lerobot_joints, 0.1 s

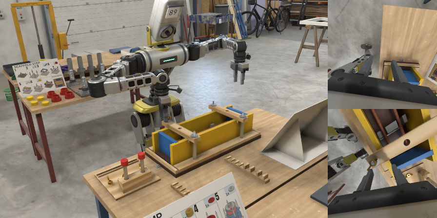R joints 82 60 -82 132 -93 92 -1, 326 -199 992, 1 2 -100, 96 -29 0, 52. L joints 85 102 -78 130 -85 94 110, 269 399 1031, 0 0 -100, 99 -15 0, 50. Torso joints 453. Base. Camera 1447 -955 1604, -76 52 -39, 58 82 -5
{"right_j1.pos": 81.5, "right_j2.pos": 59.7, "right_j3.pos": -82.0, "right_j4.pos": 132.0, "right_j5.pos": -92.9, "right_j6.pos": 92.3, "right_j7.pos": -1.3, "right_grip.pos": 47, "left_j1.pos": 84.7, "left_j2.pos": 102.5, "left_j3.pos": -77.9, "left_j4.pos": 130.2, "left_j5.pos": -84.6, "left_j6.pos": 94.5, "left_j7.pos": 109.5, "left_grip.pos": 46, "t1.pos": 452.6, "forward.pos": 0.0, "left.pos": 0.0, "turn_left.pos": 0.0}

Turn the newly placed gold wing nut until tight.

{"right_j1.pos": 81.7, "right_j2.pos": 51.6, "right_j3.pos": -82.3, "right_j4.pos": 130.8, "right_j5.pos": -92.7, "right_j6.pos": 93.6, "right_j7.pos": 2.5, "right_grip.pos": 48, "left_j1.pos": 84.7, "left_j2.pos": 102.5, "left_j3.pos": -78.0, "left_j4.pos": 130.0, "left_j5.pos": -84.7, "left_j6.pos": 94.4, "left_j7.pos": 109.3, "left_grip.pos": 46, "t1.pos": 452.6, "forward.pos": 0.0, "left.pos": 0.0, "turn_left.pos": 0.0}
